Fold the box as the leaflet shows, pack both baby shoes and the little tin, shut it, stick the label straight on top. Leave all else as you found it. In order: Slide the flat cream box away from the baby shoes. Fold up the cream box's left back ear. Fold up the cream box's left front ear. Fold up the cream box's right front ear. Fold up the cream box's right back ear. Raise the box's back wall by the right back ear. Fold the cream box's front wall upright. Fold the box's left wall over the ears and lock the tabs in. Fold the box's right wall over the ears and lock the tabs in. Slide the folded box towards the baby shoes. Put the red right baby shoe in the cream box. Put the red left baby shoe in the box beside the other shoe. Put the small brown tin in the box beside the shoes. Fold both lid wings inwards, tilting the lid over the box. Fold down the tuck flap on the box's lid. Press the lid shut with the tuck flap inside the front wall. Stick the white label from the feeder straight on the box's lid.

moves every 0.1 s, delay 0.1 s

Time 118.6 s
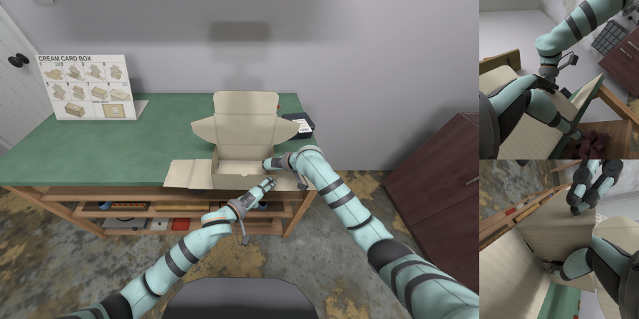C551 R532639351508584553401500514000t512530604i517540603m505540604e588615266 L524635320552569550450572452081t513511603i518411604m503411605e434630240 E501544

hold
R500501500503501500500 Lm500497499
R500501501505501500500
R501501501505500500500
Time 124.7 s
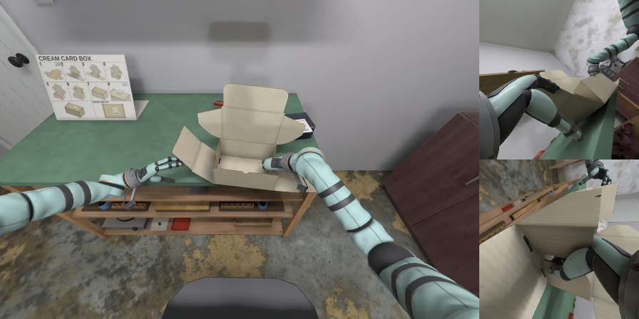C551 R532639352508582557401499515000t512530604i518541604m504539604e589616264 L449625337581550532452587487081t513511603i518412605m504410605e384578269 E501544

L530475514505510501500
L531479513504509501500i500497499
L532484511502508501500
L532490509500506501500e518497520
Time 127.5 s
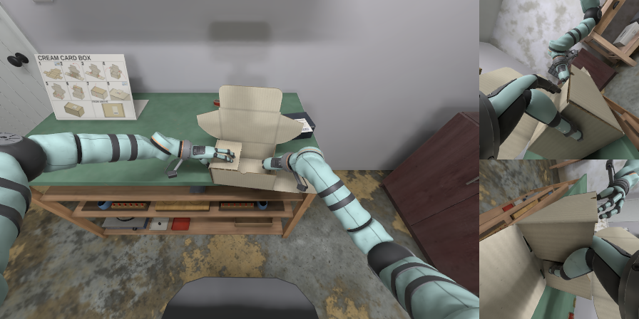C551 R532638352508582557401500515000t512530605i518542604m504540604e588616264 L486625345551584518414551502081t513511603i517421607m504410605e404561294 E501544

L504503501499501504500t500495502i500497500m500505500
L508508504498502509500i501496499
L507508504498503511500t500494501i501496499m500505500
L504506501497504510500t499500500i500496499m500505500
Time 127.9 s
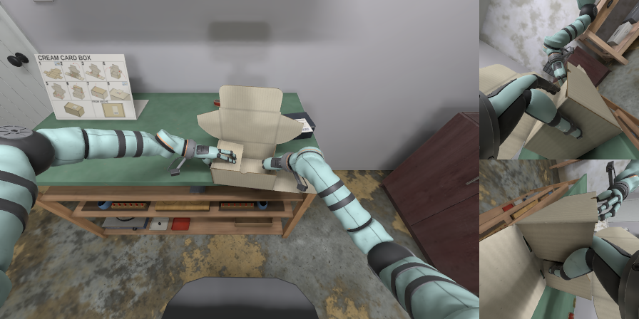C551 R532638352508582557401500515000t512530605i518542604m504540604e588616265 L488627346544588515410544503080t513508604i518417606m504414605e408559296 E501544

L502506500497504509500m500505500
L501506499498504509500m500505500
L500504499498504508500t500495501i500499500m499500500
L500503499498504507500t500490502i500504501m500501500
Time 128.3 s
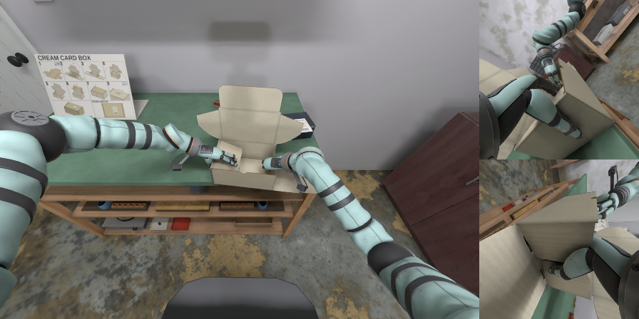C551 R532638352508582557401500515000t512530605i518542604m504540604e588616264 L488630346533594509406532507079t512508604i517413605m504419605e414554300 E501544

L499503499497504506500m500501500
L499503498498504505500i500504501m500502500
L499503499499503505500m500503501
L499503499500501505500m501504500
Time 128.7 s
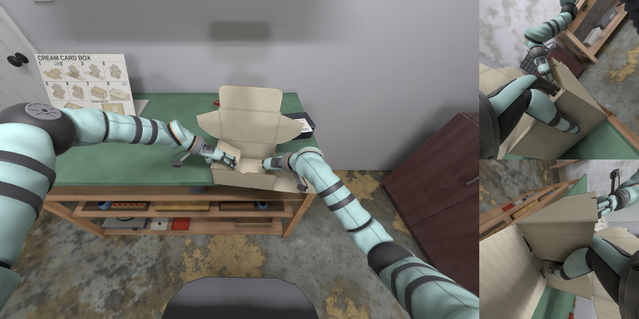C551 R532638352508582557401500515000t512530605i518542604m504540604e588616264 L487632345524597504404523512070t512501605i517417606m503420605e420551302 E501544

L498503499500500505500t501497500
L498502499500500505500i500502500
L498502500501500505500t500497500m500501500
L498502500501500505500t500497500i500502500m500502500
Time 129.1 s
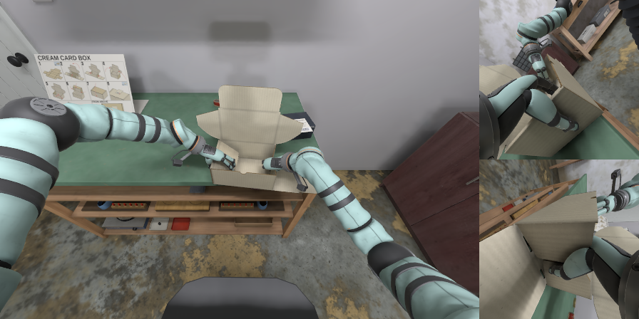C551 R532638352508582557401500515000t512530605i518542604m504540604e588616264 L486633345518598505402517512065t513498606i517419606m503421605e422550303 E501544

L498502500500500504500
L499501500501501504500t500498500i500502500
L498501500501500505500t500498500m500502500
L498502499500500505500i500502500m500502500
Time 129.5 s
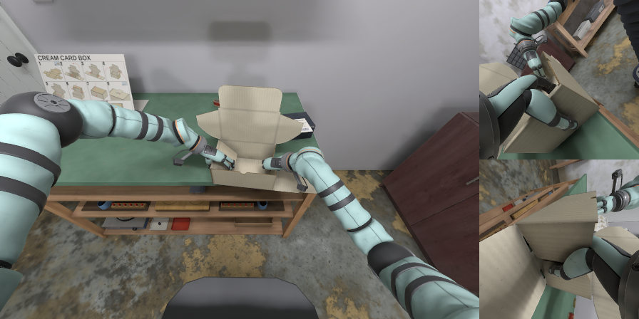C551 R532638352508582557401500515000t512530605i518542604m504540604e588616264 L485635346512599506401511513062t513495606i517420606m503422605e424548303 E501544

L498501499500500504500m500502500
L498501500501500504500i500502500m500502500
L498501500501500504500t500499499
L498501500500500504500m500502500
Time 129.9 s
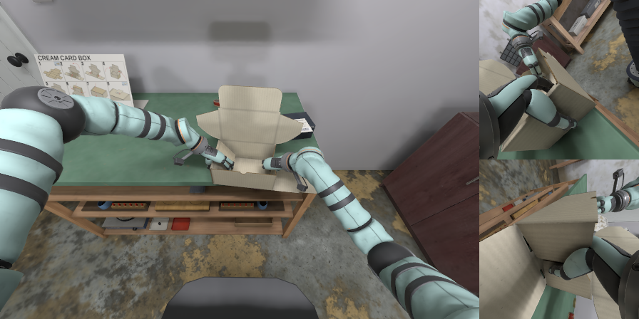C551 R532638352508582557401500515000t512530605i518542604m504540604e588616264 L484636346505600507401504513059t513494606i517421606m503423605e426546304 E501544

L498501500500500504500t500498499i500502500m500503500
L498500499501500503500t500497500i500504500m500505500
L497500499501500503500t500496500i500505500m500505500
Lt500496500m500505500
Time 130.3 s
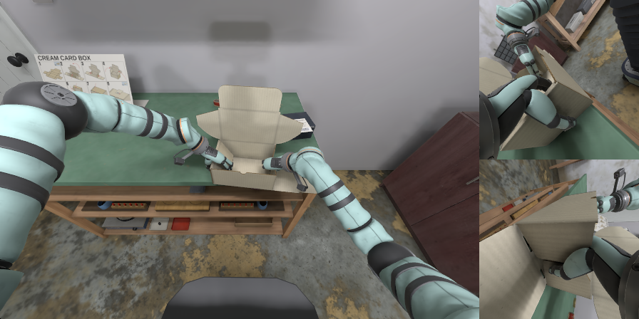C551 R532638352508582557401500515000t512530605i518542604m504540604e588616264 L482636346500600507401499513055t513492605i517424606m503425605e428544304 E501544

L499499500t500497500i500504500m501505500
Lt500497500i500504500m500505500
R500499499500500500500 L500499499t500497500i500505500m500505500
Lt500497500m500505500
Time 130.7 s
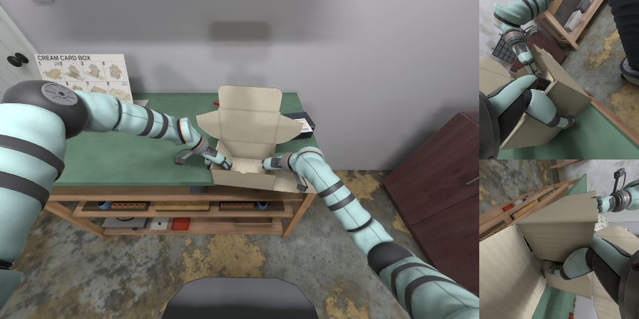C551 R532638351508582557401500515000t512530605i518542604m504540604e588616264 L482636346499600507401498513047t513488605i517427606m503429605e429544304 E501544

R500499500 Lt500497500i500504500m500505500
Lt500496499i500504499m500505499
Lt500496499i500504499m500505499
Lt500496499i500505499m500506499
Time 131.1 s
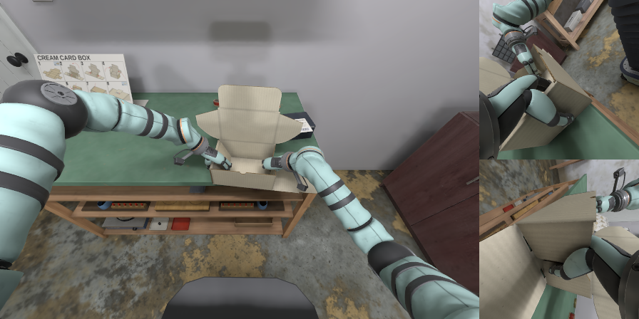C551 R532638351508582556401500515000t512530605i518542604m504540604e588616264 L482636345499600507401498513040t513484604i517431605m503432605e428544304 E501544

Lt500497500m500506500
Lt500497500i500504500m500506500
Lt500495500i500504500m500505500
Lt500493499i500505500m500506499
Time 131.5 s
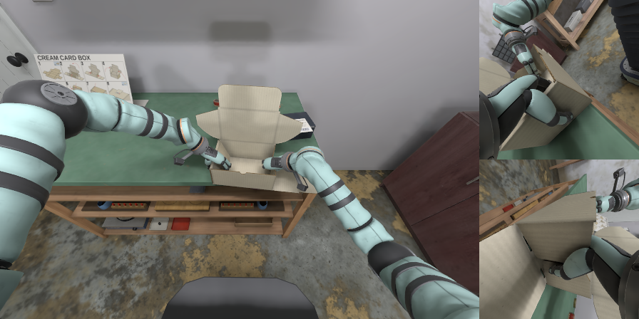C551 R532638351508582557401500515000t512530605i518542604m504540604e588616264 L482636345499600507401498513034t513482604i517435605m503436605e428544304 E501544

Lt500492499i500505500m500506499
L501498499500500499500t501490498i500505500m500506499
L503495499499500495500t501489497i500505499m500506499
L504495498499500493500t501487497i500506499m500506499
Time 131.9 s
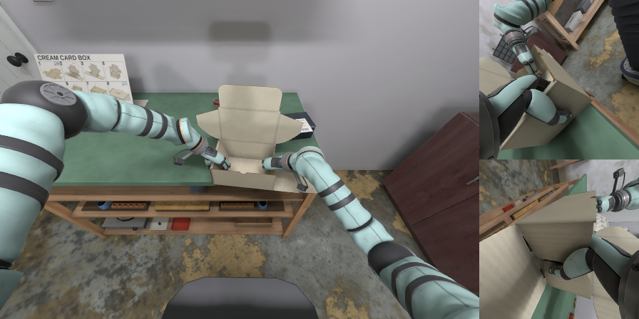C551 R532638351508582557401500515000t512530605i518542604m504540604e588616264 L482636345501600507401500513027t513479604i517439605m503440605e428544304 E501544

L502498498t500486497i500506499m500506499
L500499499500500501500t500486496i500505499
L499500499500500504500t500484496i500506499m501506499
L499500499501500504500t500483495i500507498m501508498
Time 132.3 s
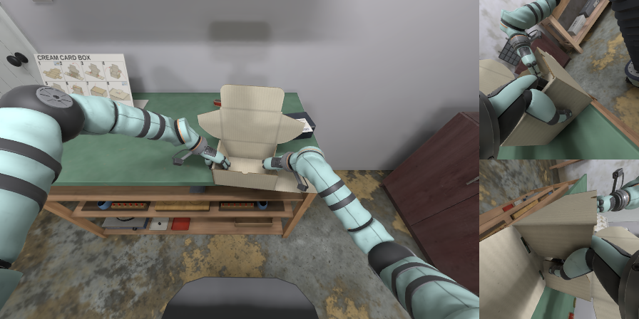C551 R532638351508582557401500515000t512530605i518542604m504540604e589616264 L483636345504600506401503513023t514477604i517442605m503442605e426545303 E501544

L498499499501500503500i500508498
L497499499500500502500t501481494i500509498m500509497
L497500499500500502500t501480494i500510498m500509497
L497500500500500503500
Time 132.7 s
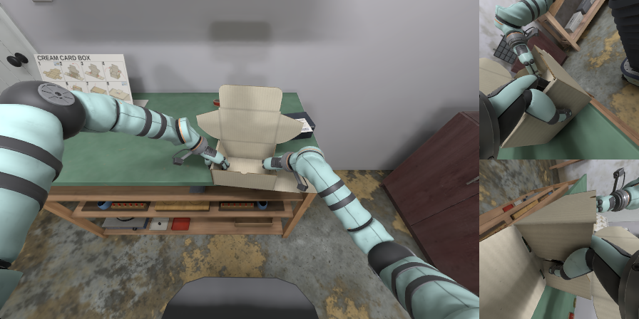C551 R532638351508582557401500515000t512530605i518542604m504540604e588616264 L482636345500600507401499513021t514476604i518442605m503443605e427544303 E501544

L497499500500500503500t501479492i499511497m500510496
L497500500501500503500
L497500499t501477491i500513496m501511496
L497500499
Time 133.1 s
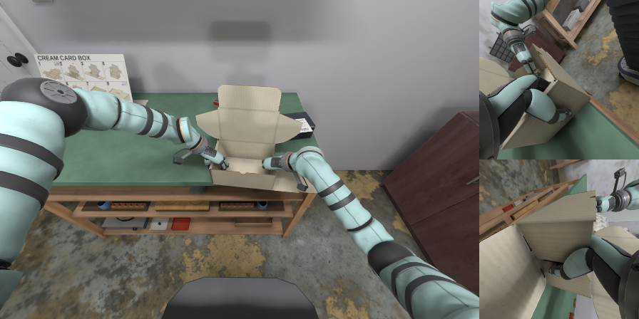C551 R532638351508582557401500515000t512530605i518542604m504540604e588616264 L481636346497600508401496513021t514476604i517442605m503442605e429543304 E501544

Lt501475490i500514496m501512496
hold
Lt501474489i499515496
Lt502473488m500513496
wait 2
L499502500499500499500
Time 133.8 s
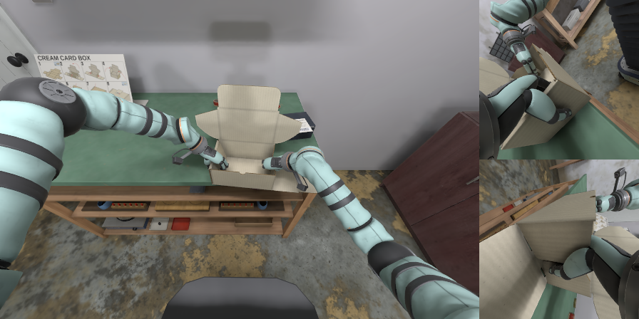C551 R532638351508582557401500515000t511530605i518542604m504540605e588616265 L481636346497600508401496513020t514475604i517443605m503443605e428543304 E501544

L499503501499500496500
L499503501500500495500
L499503500500500495500
L499502500499500495500
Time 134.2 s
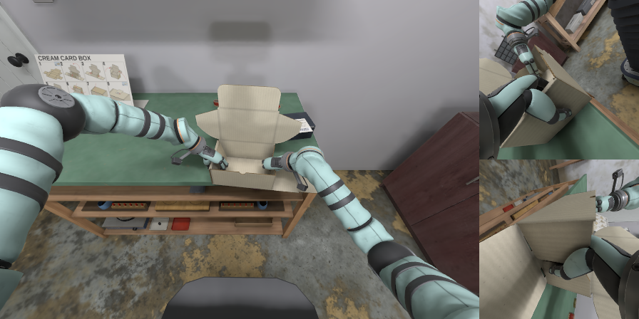C551 R532638352508582557401500515000t511530605i518542604m504540605e588616265 L481636346502600507401502513020t514476604i517443605m503443605e426545304 E501544

L499503500499499495500
L500503500499499495500
L500502500499500494500
L500502500499500494500
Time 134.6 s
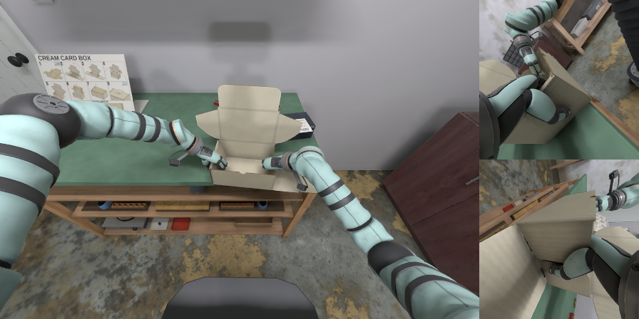C551 R532638352508582557401500515000t511530605i518542604m504540605e588616265 L480637346510599506401509513018t514474604i517444605m503444605e423549303 E501544

L501502500499500494500
L501502500500500494500t501476490m501511495
L501502499500500495500
L502501499
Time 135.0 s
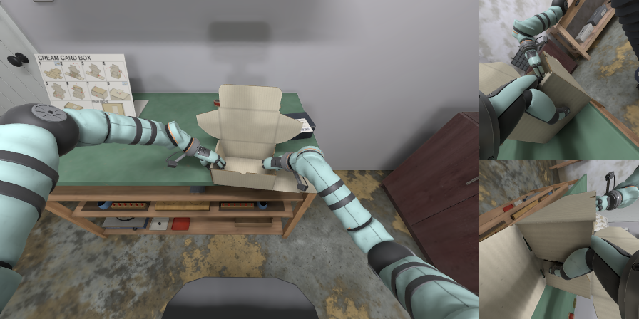C551 R532638352508582557401500515000t511530605i518542604m504540604e588616265 L480637346519598505402518513013t513471602i517446605m503446605e420553302 E501544

hold
L503501499500500499500
Lt501480491i500511496m500510495
hold
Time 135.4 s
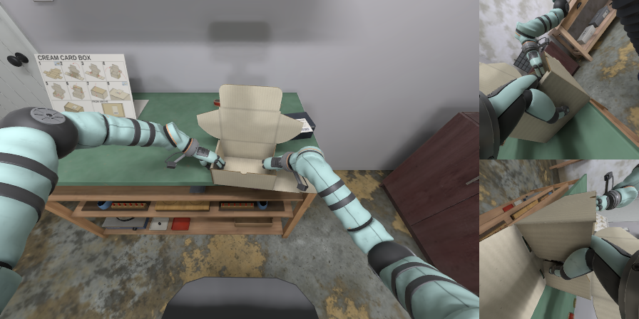C551 R532638352508582557401500515000t511530605i518542604m504540604e589616265 L480637346521598505403520513010t513470602i517447604m504447604e419554301 E501544

hold
Lt502479491i499511496m500511496
hold
hold
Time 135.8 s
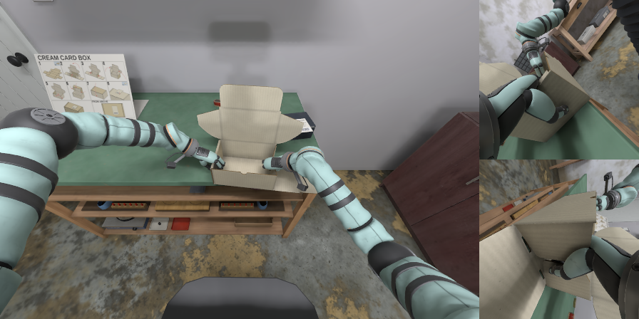C551 R532638351508582557401500515000t511530605i518542604m504540604e589616264 L480637346521598505403520513005t513468602i518450603m504450603e419554301 E501544

Lt502479491i500509497m500509496
hold
L503500499500500501500t501487495i500506498m500506497
L504500498500500504500t500498499i500501499m501501499
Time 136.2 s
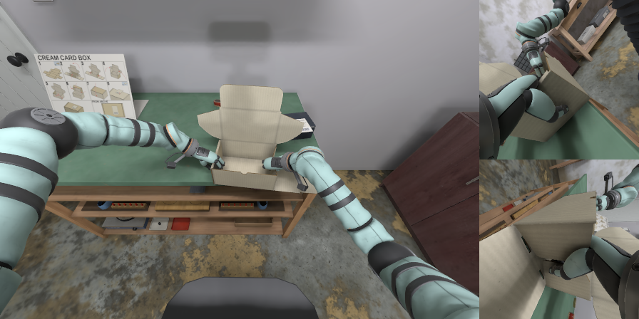C551 R532638352508582557401500515000t511530605i518542604m504540604e589616264 L480637346521598505403520513004t513468602i518451603m503451604e419554301 E501544

L505501498501500508500t500501500i499499500m501499500
L506501498501500511500t500501500i499498500m500498500
L506500498501500513500t500501500i500498500m500498500
L505500498502500512500t500501499i500497500m500497500
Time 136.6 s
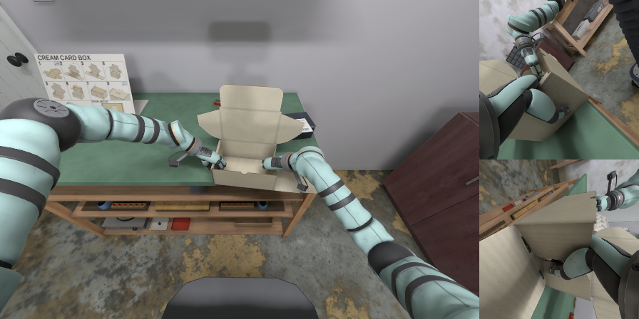C551 R532638351508582557401500515000t511530605i518542604m504540604e589616264 L481637346510599506401509513008t513471603i517450603m504450604e423549303 E501544

L504499498502500508500t500502499i500497500m500496500
Li500499500
L501499499500500501500
Lt501498499
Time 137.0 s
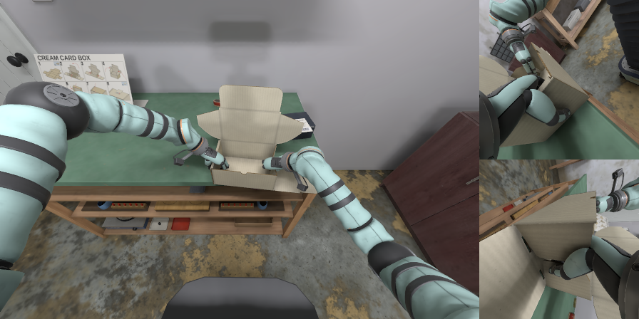C551 R532638351508582557401500515000t512530605i518542604m504540604e588616264 L481638346498600508401497513016t513476602i517447603m504446604e429544304 E501544

Lt501497499
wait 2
L500498498t500497500
Lt500496500
hold
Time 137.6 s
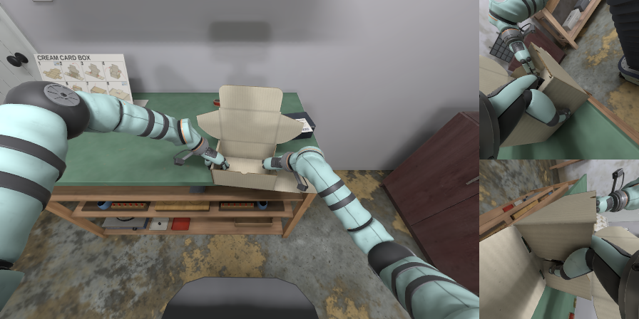C551 R532638351508582557401500515000t512530605i518542604m504540604e588616264 L481638346497600507401496513016t513475602i517448603m504445604e429544304 E501544

Lt500496499
hold
Lt500501501i501496502m500499502
L498498499500500498500t499504502i501499502m500502502
L496498499499500497500i501501501
L496499499499500496500t500503501i500504500m500505500
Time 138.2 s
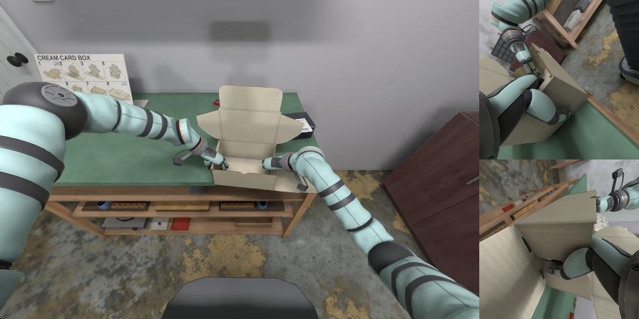C551 R532638351508582557401500515000t512530605i518542604m504540604e588616264 L481637346499600507401498513019t513477604i518445605m504446605e428544304 E501544

L498499499500500495500i500505500m500506499
L499499499500500495500t500501500m500506500
L499499499499500494500i500504500m500505500
L499499499499500494500i500505500m500499500
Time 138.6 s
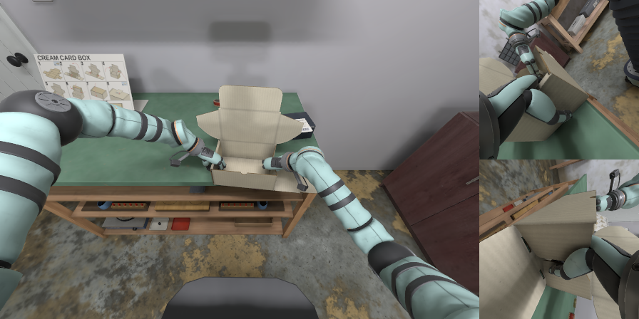C551 R532638351508582557401500515000t512530605i518542604m504540604e588616264 L480637346506600506401506513015t513479604i518450605m504451606e424547303 E501544

L499499499499500494500i500505500
L499498499499500494500t500497500i500502500m500502500
L498499499500500494500t501489497i499506497m500505498
L499499499500500494500t502478493i499512494m500509496
